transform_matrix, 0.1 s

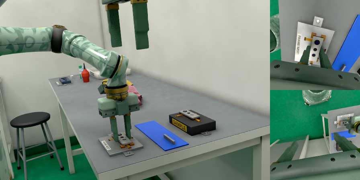R 406 -113 314, 0 0 -100, 0 100 0, 110. L 460 131 26, 0 -1 -100, 100 -5 0, 28. Camera 203 -592 344, 39 89 -23, 90 -42 -10
right matrix: -1.000 0.000 0.000 0.406 0.000 1.000 0.000 -0.113 0.000 0.000 -1.000 0.314; gripper: 0.110
left matrix: 0.054 0.999 -0.001 0.460 0.998 -0.054 -0.008 0.131 -0.008 0.000 -1.000 0.026; gripper: 0.028

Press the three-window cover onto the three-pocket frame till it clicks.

right matrix: -1.000 0.000 -0.001 0.407 0.000 1.000 0.000 -0.113 0.001 0.000 -1.000 0.313
left matrix: 0.051 0.999 -0.002 0.460 0.999 -0.052 -0.009 0.132 -0.009 -0.001 -1.000 0.016; gripper: 0.019
